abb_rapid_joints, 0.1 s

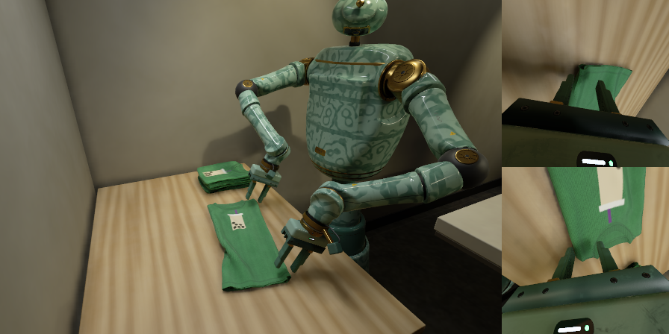R joints 85 3 -126 96 -152 79 12, 425 -21 43, 40 -9 -91, 89 -20 41, 42. L joints 39 57 -61 96 60 -56 -45, 502 326 41, 46 -11 -88, 86 -20 47, 42. Torso joints 391. Base. Camera 824 774 560, -40 -82 -40, -90 43 0
T_ROB_R: MoveAbsJ [85.5,3.3,-126.1,95.6,-151.7,79.2,12.4], vmax, fine, tool0;
T_ROB_R: g_MoveTo 41.9;
T_ROB_L: MoveAbsJ [39.3,56.7,-61.2,95.8,60.5,-56.0,-45.2], vmax, fine, tool0;
T_ROB_L: g_MoveTo 41.8;
Set_torso [390.8];
Set_base [0.0,0.0,0.0];

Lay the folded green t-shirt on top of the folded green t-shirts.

T_ROB_R: MoveAbsJ [87.1,3.4,-125.4,98.3,-151.2,80.9,12.9], vmax, fine, tool0;
T_ROB_L: MoveAbsJ [39.6,58.7,-60.8,98.9,61.8,-57.9,-43.6], vmax, fine, tool0;
